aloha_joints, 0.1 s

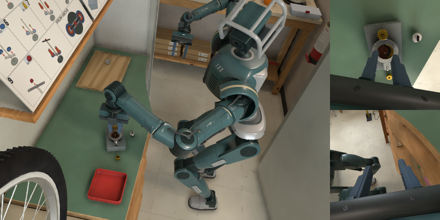R joints 26 108 -30 137 -26 47 -76, 291 -197 91, 9 81 -57, 99 -10 1, 50. L joints 89 52 -72 81 -94 107 -65, 519 341 70, 0 1 -100, -100 7 0, 26. Torso joints 277. Base. Camera 361 1105 1009, -2 -70 -72, -99 -8 11
[1.549, 0.902, -1.258, 1.414, -1.637, 1.866, -1.136, 0.23, 0.459, 1.889, -0.526, 2.388, -0.456, 0.822, -1.320, 0.45, 0.277, 0.000, 0.000, 0.000]

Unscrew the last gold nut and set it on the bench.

[1.554, 0.866, -1.262, 1.412, -1.636, 1.865, -1.451, 0.23, 0.460, 1.889, -0.526, 2.388, -0.456, 0.821, -1.321, 0.45, 0.277, 0.000, 0.000, 0.000]
